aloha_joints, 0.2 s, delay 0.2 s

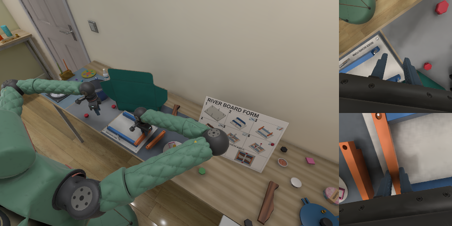R joints 104 49 -117 128 -93 72 89, 593 -176 48, 0 0 -100, 20 98 0, 17. L joints 89 53 -86 130 -88 93 21, 582 173 154, 0 0 -100, 83 56 0, 36. Torso joints 660. Base. Camera 22 -593 1039, 61 25 -75, 36 -93 -1
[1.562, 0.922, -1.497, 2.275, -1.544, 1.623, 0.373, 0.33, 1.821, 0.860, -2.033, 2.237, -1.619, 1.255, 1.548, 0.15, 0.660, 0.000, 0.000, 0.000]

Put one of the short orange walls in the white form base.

[1.562, 0.921, -1.496, 2.275, -1.544, 1.623, 0.374, 0.33, 1.820, 0.862, -2.035, 2.238, -1.620, 1.255, 1.547, 0.33, 0.660, 0.000, 0.000, 0.000]
